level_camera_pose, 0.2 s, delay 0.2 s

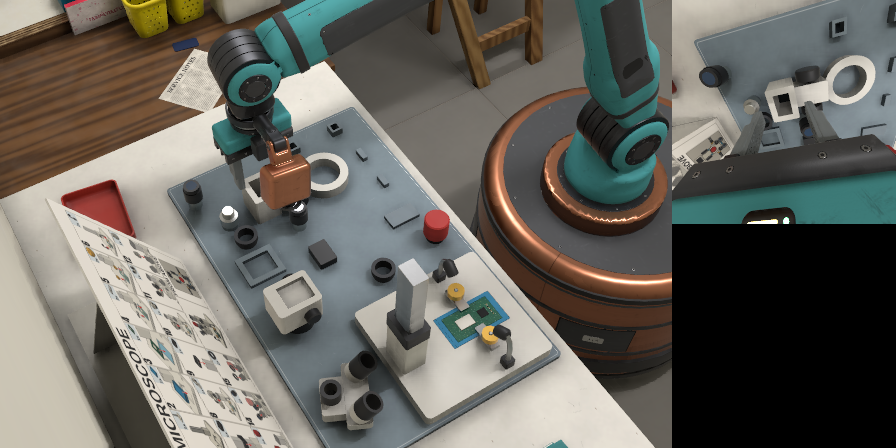R -141 1084 903, 0 100 0, 86 0 51, 56. Camera 1183, -1 80 59, 100 2 0
R465771476500600500586500551056

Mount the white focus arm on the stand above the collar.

R465774476500600500586500551056
